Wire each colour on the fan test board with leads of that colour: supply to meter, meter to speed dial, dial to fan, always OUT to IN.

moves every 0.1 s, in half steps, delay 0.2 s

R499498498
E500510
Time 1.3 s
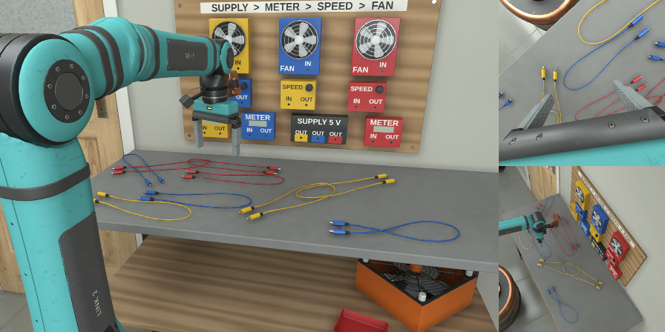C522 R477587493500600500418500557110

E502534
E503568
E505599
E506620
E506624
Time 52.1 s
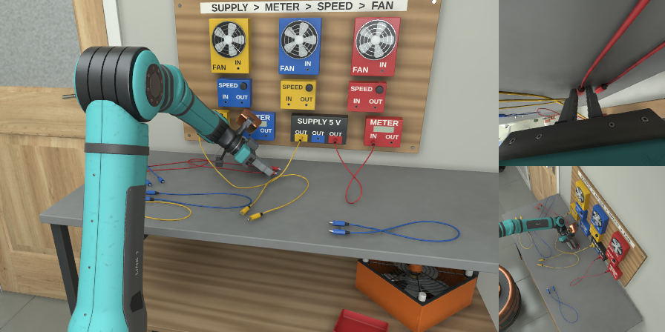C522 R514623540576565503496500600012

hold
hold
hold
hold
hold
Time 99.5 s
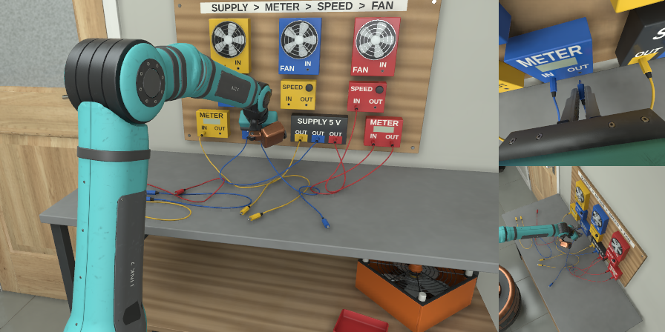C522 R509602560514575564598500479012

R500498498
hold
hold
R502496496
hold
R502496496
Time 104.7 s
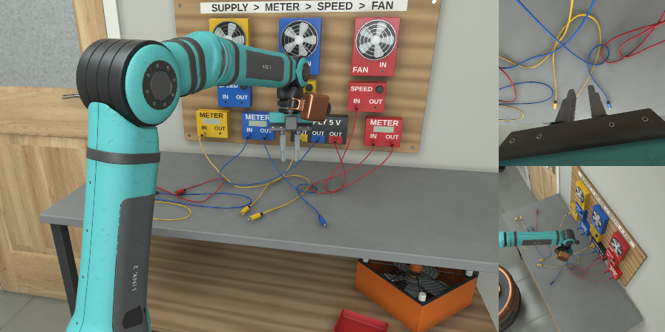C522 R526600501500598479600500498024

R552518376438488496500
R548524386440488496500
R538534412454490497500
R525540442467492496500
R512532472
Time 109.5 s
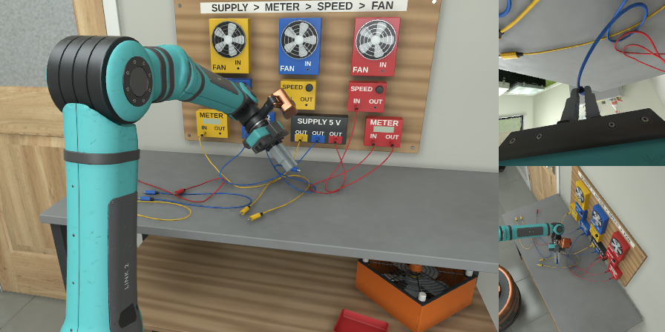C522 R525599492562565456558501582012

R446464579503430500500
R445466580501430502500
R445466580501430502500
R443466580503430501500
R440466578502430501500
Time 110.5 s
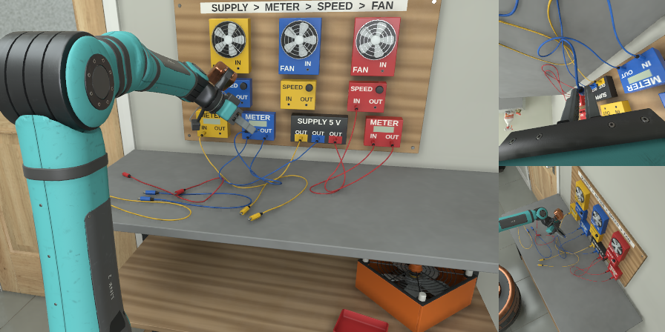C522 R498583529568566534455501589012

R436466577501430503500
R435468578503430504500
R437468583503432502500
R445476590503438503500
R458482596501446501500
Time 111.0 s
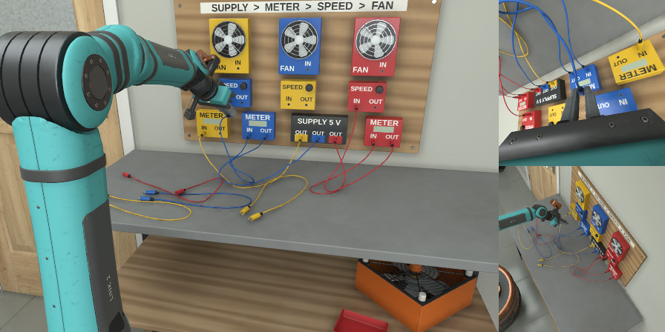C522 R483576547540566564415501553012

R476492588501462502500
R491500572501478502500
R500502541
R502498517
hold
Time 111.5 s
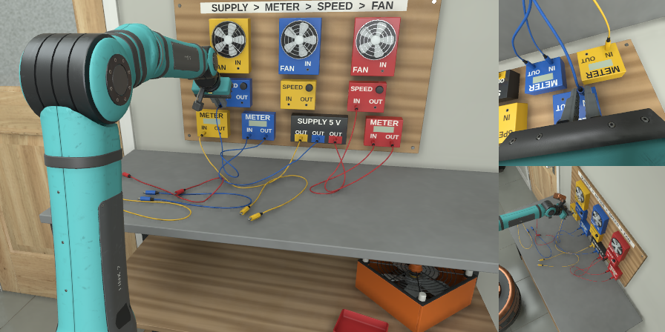C522 R476574567517566573403500523012

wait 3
R501498497
R503498496
R502498495
hold
hold
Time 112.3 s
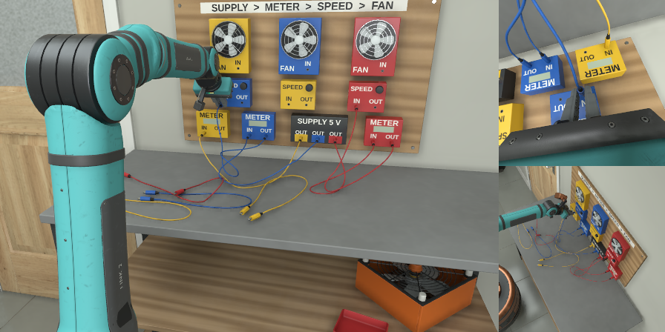C522 R476574568517566574403500523012

R501496497
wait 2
R503496505502498499500
R504494513
R504496518502498499500
R503496516
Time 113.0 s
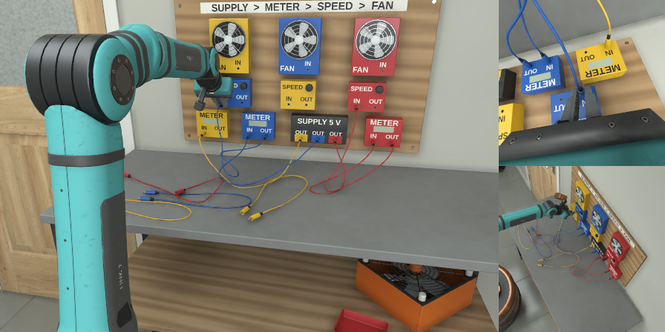C522 R476574568517565574403500522012

R504496513
R505496515
R504496518
R505496520
R506496517
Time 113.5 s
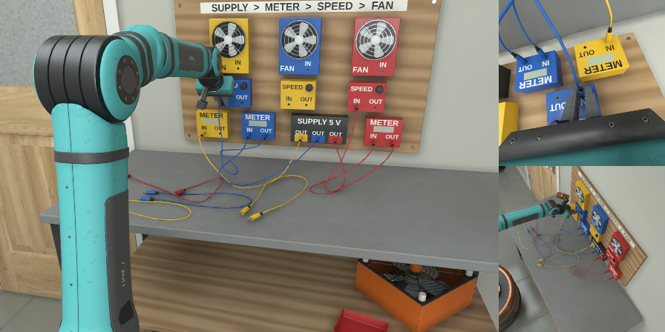C522 R477574572516565574402500521012

hold
hold
hold
R502496499
R499496494
hold
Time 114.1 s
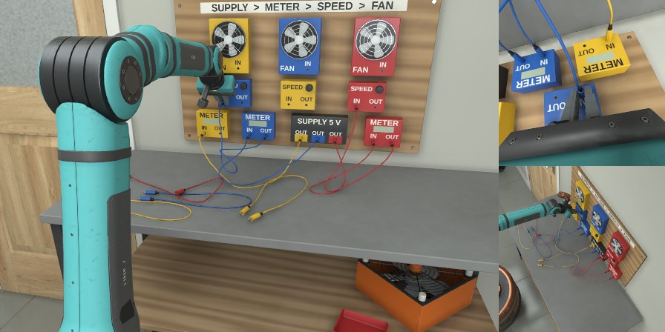C522 R477574574516566573402500521012

hold
hold
hold
R501496493500500500510
R501496493500500500504
R500492491
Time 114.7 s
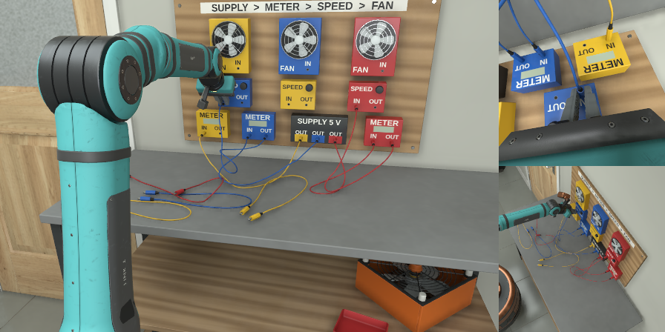C522 R477574574516565574402500521012

R495478476
R489462454
R472450425500492500500
R452452405500484500500
R426482398500468500500
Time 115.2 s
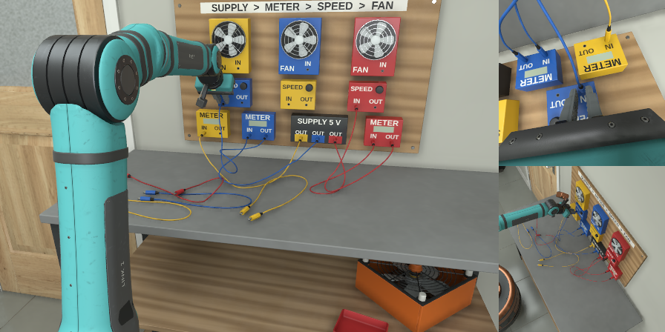C522 R477571570516565574402500521016

R404514400500454500508
R389542405498446501500
R384554409498442501500
R380558412498440500500
R380560413498440500500
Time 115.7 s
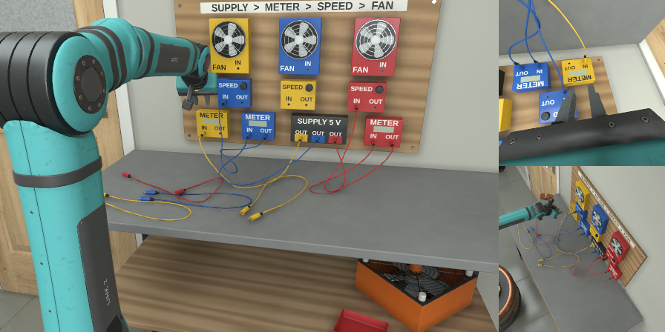C522 R460570548497565576400501496024

R378562414500440502500
R380564415500440502500
R380566416498438502500
R380566415498438501500
R380566414497440501500
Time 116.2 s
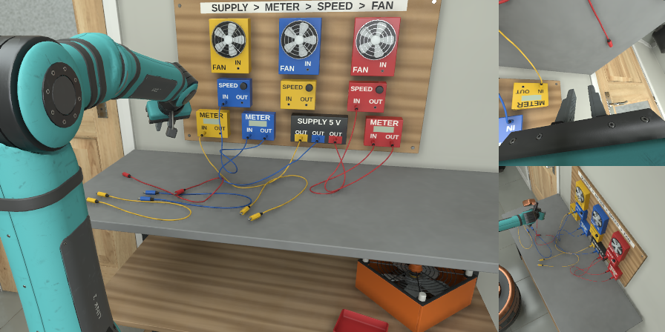C522 R432584529464565567412501452024

R383566415497440501500
R391570421498444499500
R404572431497450500500
R431568448499464502500
R456560467499476501500
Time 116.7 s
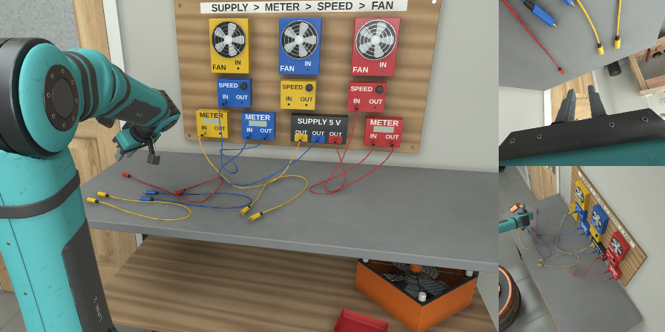C522 R406599511439566544443501418024

R478538482
hold
R499502496
hold
hold
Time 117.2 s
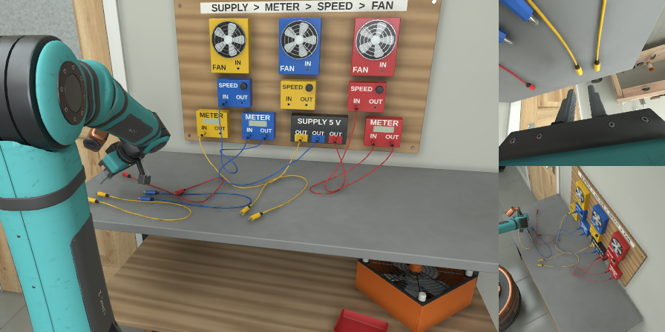C522 R396610503432565532458501409024

R494510502
R489524506
R485538507500498500500
R487542506
R491540502
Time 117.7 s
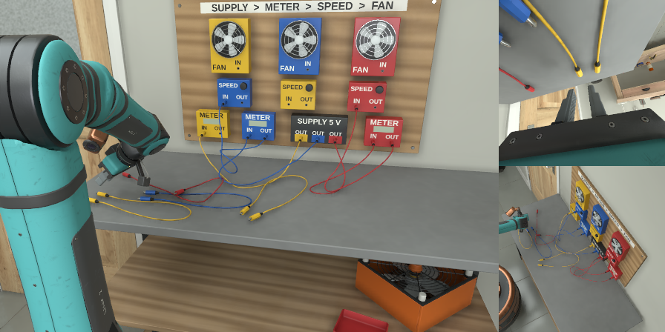C522 R395613504432566532458500409024

R497536500
R499526498
R500516497
R500508497
hold
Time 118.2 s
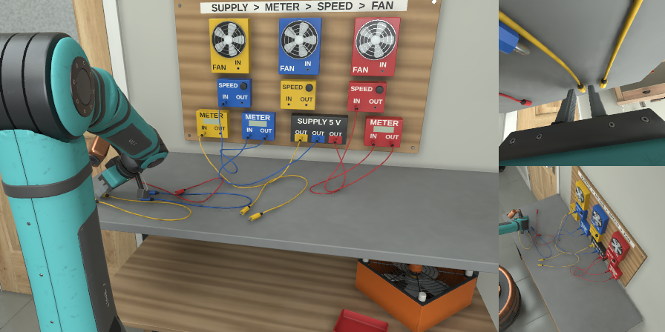C522 R393622505431566531459500409024

hold
R500500497500500500477
hold
hold
hold
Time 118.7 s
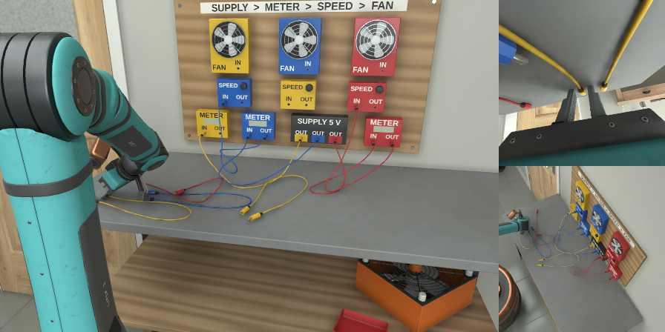C522 R393623505431565531459500409012

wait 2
R508474501500502500500
R519448505500506500500
R540422519500518500500
R561416536502530499500
R584424560502544499500
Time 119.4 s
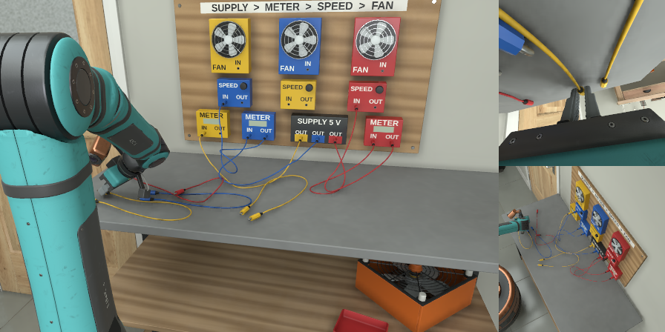C522 R395619506431565532458500409012

R598438573501554499500
R609452582500562500500
R613460586503566500500
R617468589503566499500
R617474588503566499500
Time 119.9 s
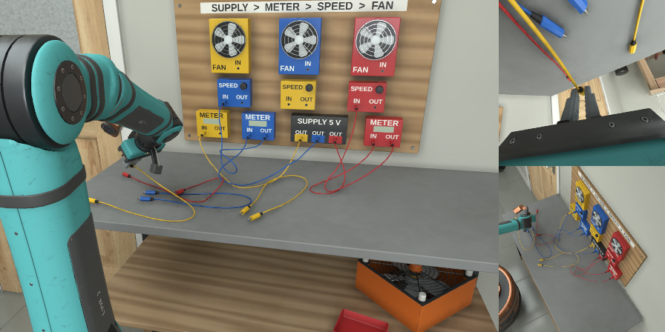C522 R413604519446566552430499428012

R619480586501566498500
R620486586501564498500
R616490582502562498500
R611496579502560498500
R603498575502554498500
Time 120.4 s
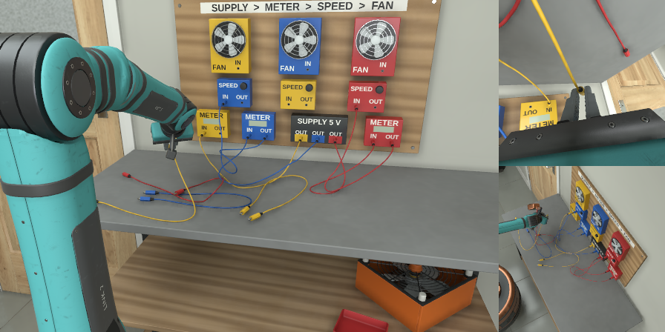C522 R440599539478566572404499471012

R594502573502550498500
R584506578502542500500
R572510583502534499500
R554514578502522499500
R535512563
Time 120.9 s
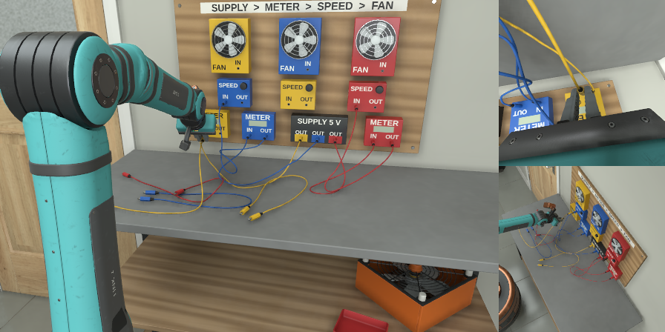C522 R463599556509566575401500512012

R517506536502504499500
R507500514502502499500
hold
hold
hold
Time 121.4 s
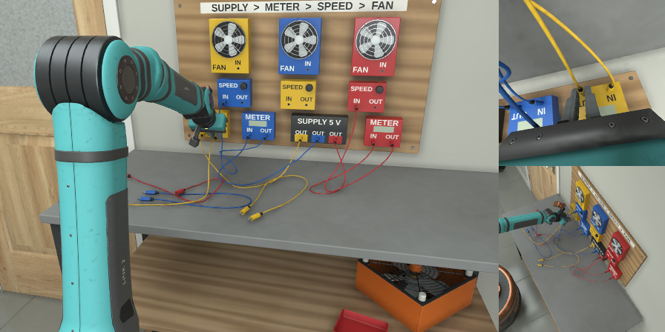C522 R470602569516565574402500522012

R502496504
R503496512
R503496516
R503496516
R505496515
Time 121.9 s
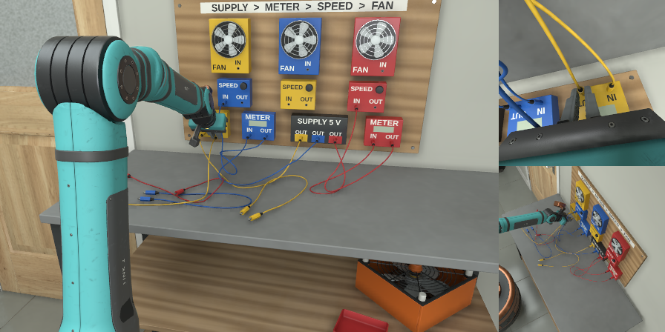C522 R471602570517565574402500522012

R506496517
R504496518
R504496518
R503496516
hold
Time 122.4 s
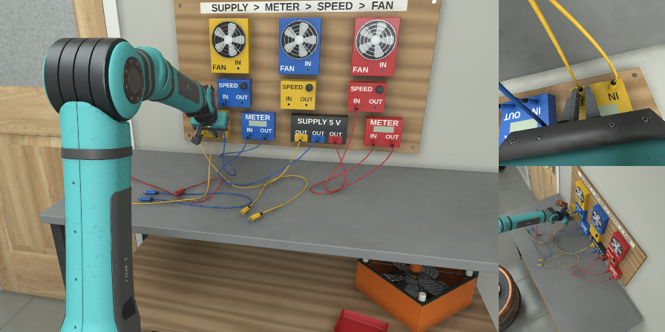C522 R471602574516566573402500522012

hold
hold
R500496500
R499496494
hold
R499496494
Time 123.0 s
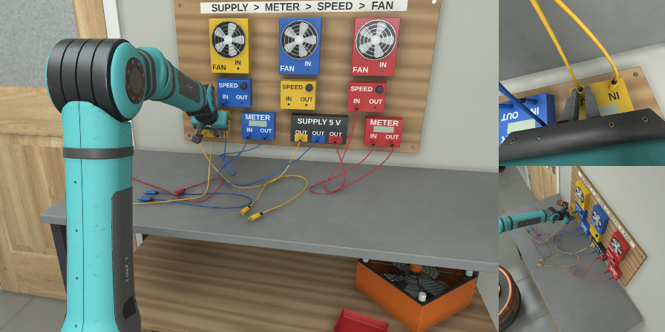C522 R472602575517566573402500522012

hold
hold
R499496494500500500512
hold
hold
hold
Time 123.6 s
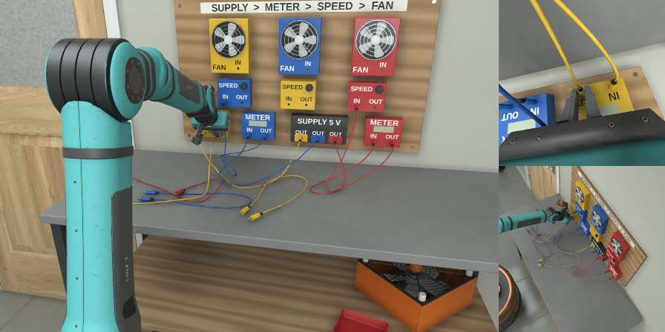C522 R472602575517565574402500522023

R496486488
R489468470500496500500
R472454443500488500500
R451452422500476500500
R430466411500464500500
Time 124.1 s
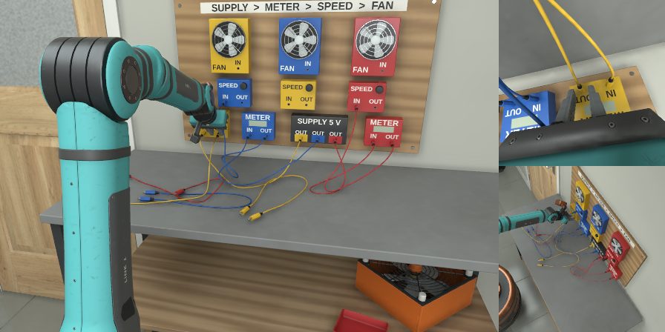C522 R470599571516565574402500521024

R418482411500456500500
R409498413498448501500
R402508412498442501500
R393514408498438502500
R388516402500434502500
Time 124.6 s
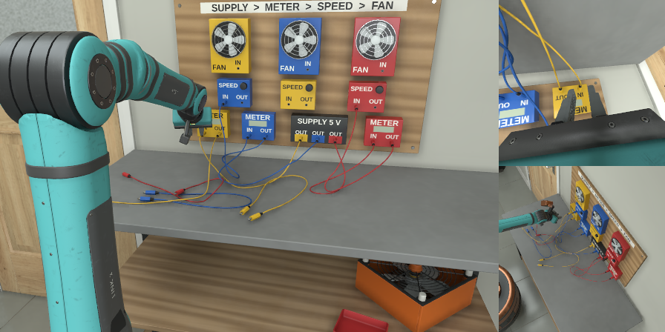C522 R453594552493566575401501490024

R382516398500430502500
R382516395500428502500
R382516393498428502500
R383516389497430501500
R384516389497430501500
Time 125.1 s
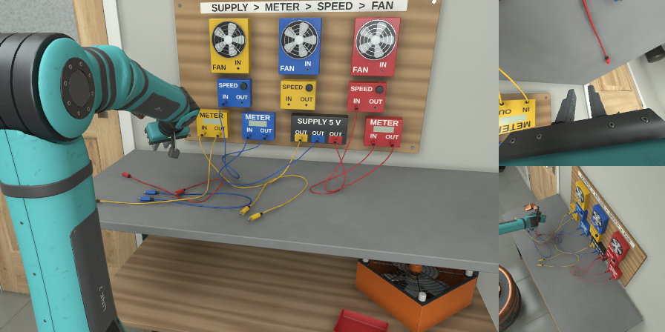C522 R428598530456565562419501442024

R386518387497428501500
R390522390497430500500
R398528395499434501500
R415534412498444501500
R441544436498460501500
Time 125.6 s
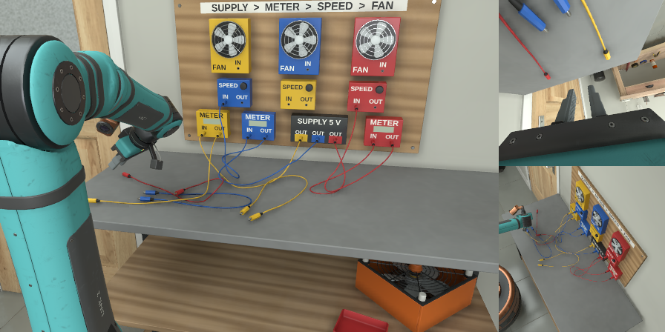C522 R402602506431566531460501408024

R466542462497476499500
R484526481498488501500
hold
hold
hold
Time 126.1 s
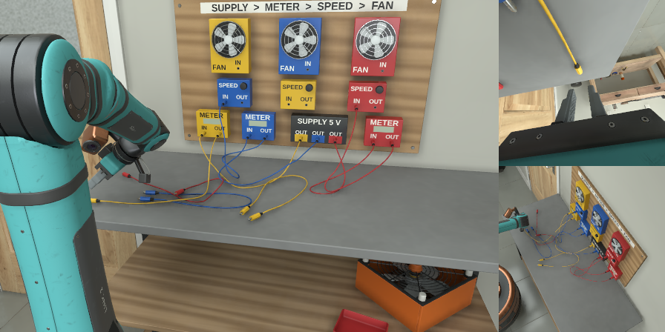C522 R392610495426566513483500401024

R496510500
R491524499499498498500
R487540501499496498500
R489544500500496500500
R493544499500496500500
R497536497
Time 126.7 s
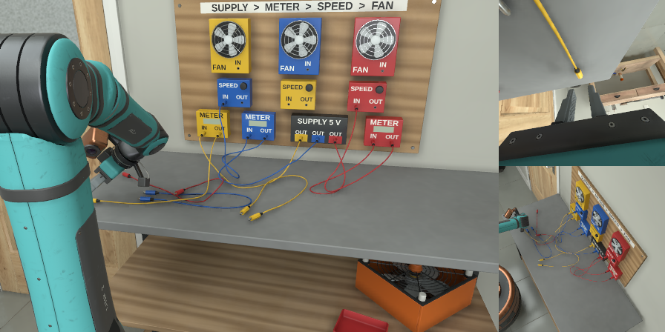C522 R390614495426566512484500401024

R499526498
R501516497
R501508497
hold
hold
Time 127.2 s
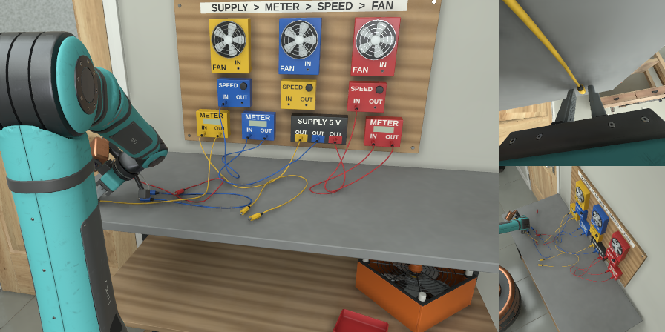C522 R389622496426566510486500401024

R499498498500500500476
hold
hold
hold
hold
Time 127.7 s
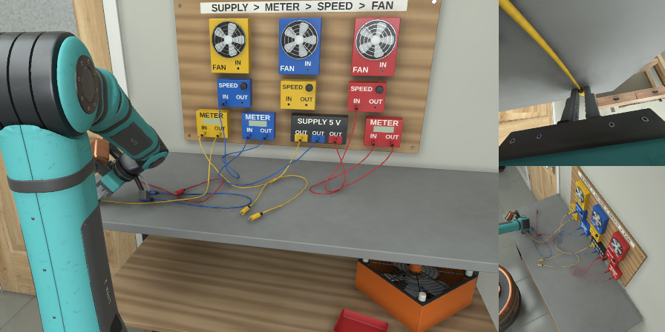C522 R389623496426566511486500401011

hold
R513472499500502500500
R527446504500506500500
R555422515500516500500
R580416526500526500500
R604420537500536500500
R619428546502544499500
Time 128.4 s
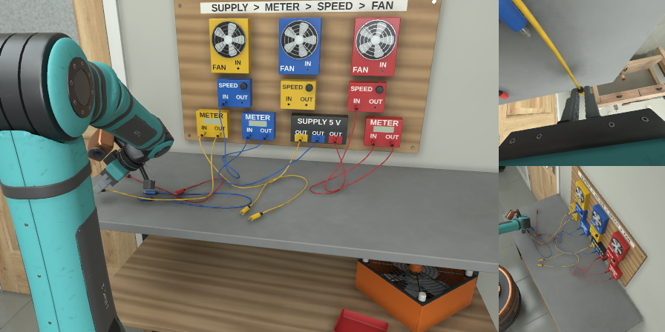C522 R396614497426566515480499402011

R628440552502548499500
R633444553502548499500
R636450554502550499500
R639450555501550499500
R638454555501552499500
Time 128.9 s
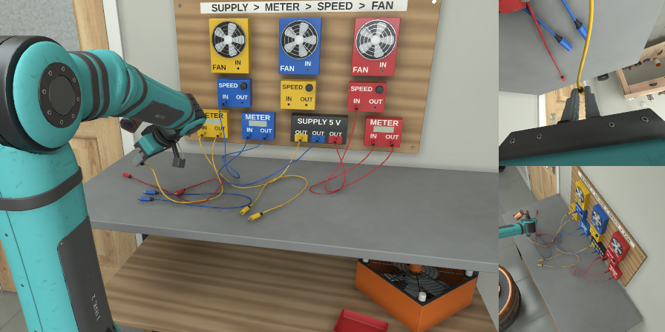C522 R423599508435566538449499414011

R641454555501552498500
R641458553501552498500
R643458553501552498500
R643458553501552498500
R643460552501552498500
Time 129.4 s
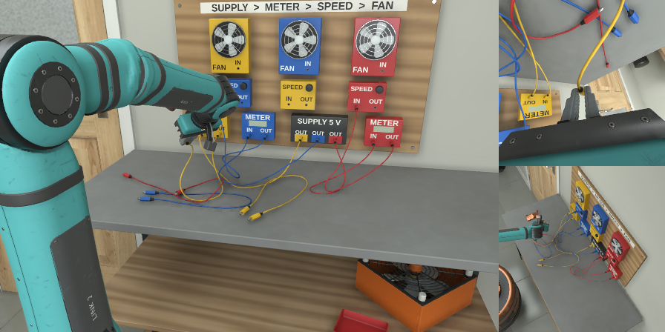C522 R455589521455566560420499440011

R643462552501552498500
R645462551502552498500
R645462551502552498500
R644464551502552498500
R644464553500550498500
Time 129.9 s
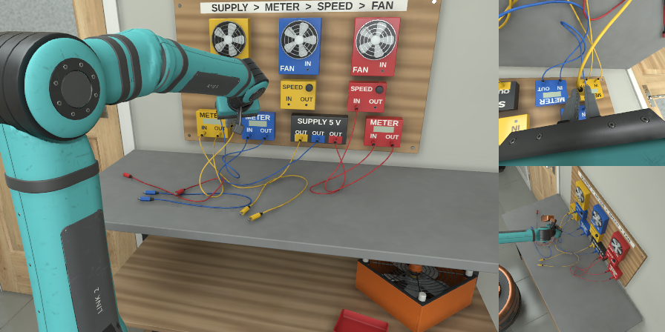C522 R488580533482566573403499476011

R640468558500550498500
R627476567502544498500
R607484574501536498500
R576494571501524497500
R547500563501514497500
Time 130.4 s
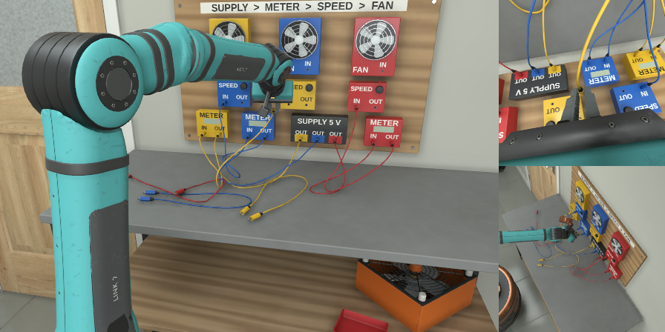C522 R519573546509567574401500513011

R520502539
R507500519
hold
hold
hold
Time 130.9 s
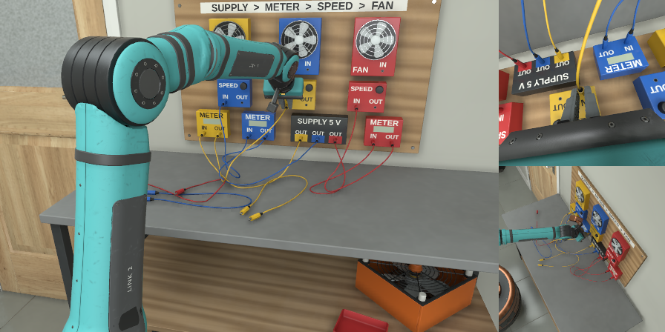C522 R527574556517566573402501522011

hold
hold
hold
R499496498
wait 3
R500498500
R502500504501502502500
R501500506
R502498508
R503496510
R504498512
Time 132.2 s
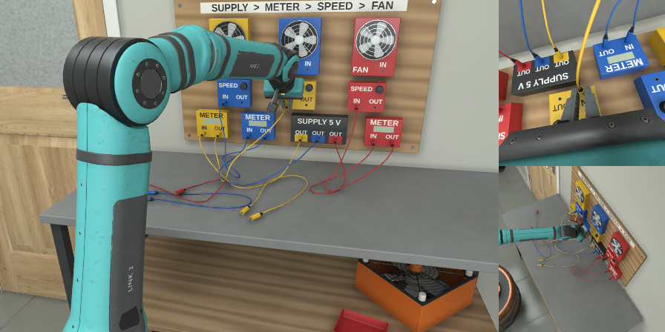C522 R528574557517566573402500522011

R504498516
R504498518
R503496519
R504496521
hold
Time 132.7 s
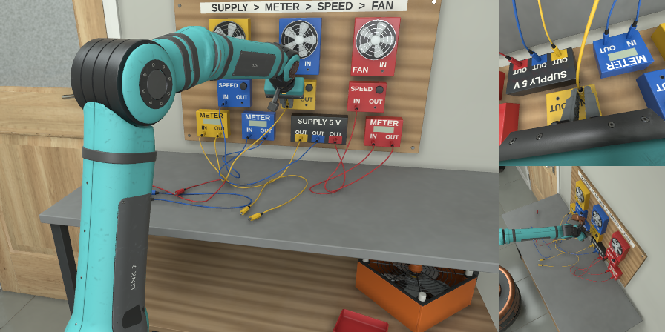C522 R528574560517566573403500522011

hold
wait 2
R498496501
R497496495
hold
R497496495
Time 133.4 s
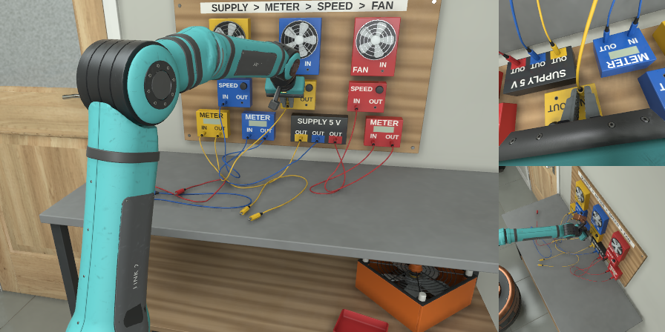C522 R529574562516567572403500522011

hold
hold
R497496495500498500513
hold
hold
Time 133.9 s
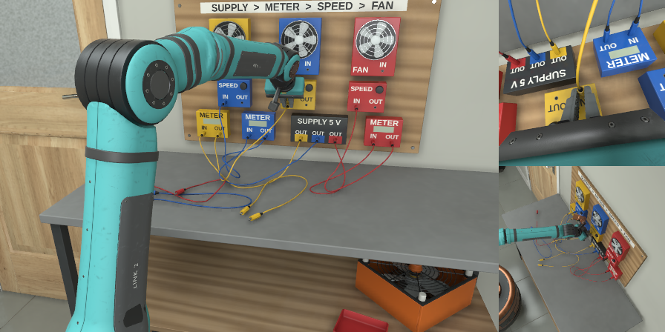C522 R529574562517566573403500523013

hold
R497486488
R489468470498502501500
R470448443490504503500
R446438422477506507500
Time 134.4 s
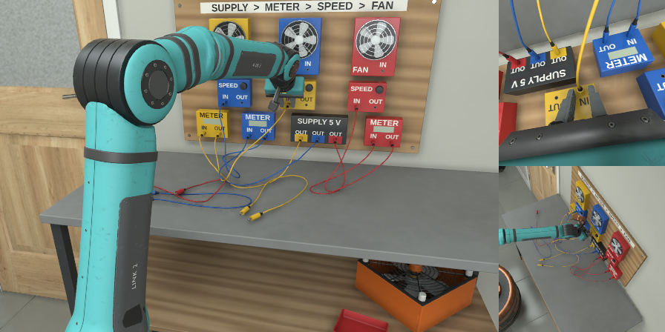C522 R528573561516566573402500522024

R419450411461508511500
R396470406447510515500
R381498406439512518500
R371518411434514520500
R371542415435514522500
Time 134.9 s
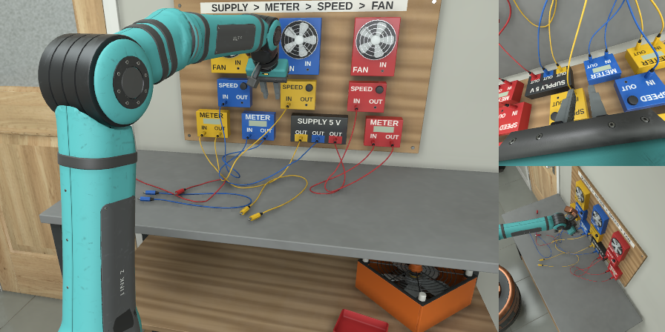C522 R512564543514583553404499527024

R371558421437514522500
R374570425439514523500
R375578429441514526500
R378586434440512527500
R383590438440512530500
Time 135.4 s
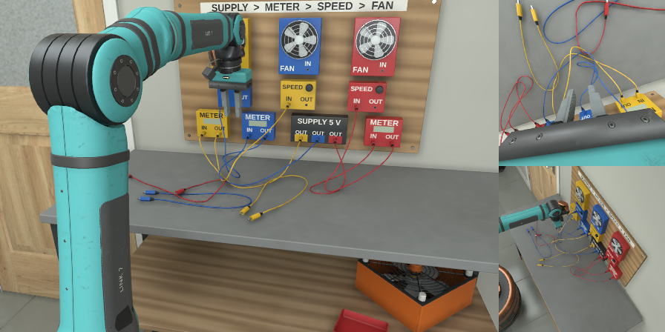C522 R484575525503600507408500539024

R389590443438512532500
R399586449436512534500
R412582459438510534500
R426578469441508533500
R444572478453506527500
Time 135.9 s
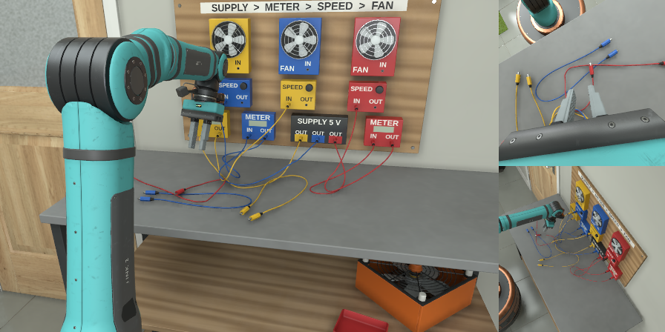C522 R459595512479590462412500548024

R465566487467504519500
R481550490482502511500
R493528496
R497508497499500502500
hold
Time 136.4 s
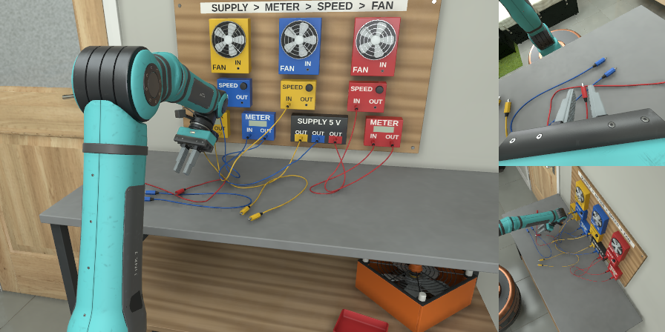C522 R449610508465572440414500551024

hold
R498518492500500500494
R496536485
R496550485498500501500
R499550488
R500540494
